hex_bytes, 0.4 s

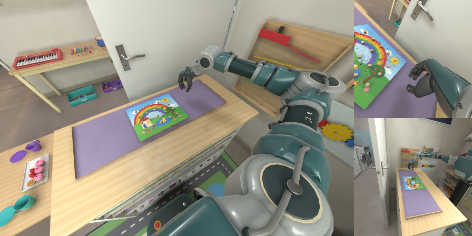R 45 412 535, 0 100 -1, -67 1 74, 20, tips 15 30 125, 24 64 126, 6 64 125, -10 40 66, -22 39 60. Base. Camera 539, 0 78 62, 100 0 0

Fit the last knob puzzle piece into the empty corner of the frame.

5F856E6DB7EA804657CA4800800800800800800800800800800800800800800800800800800
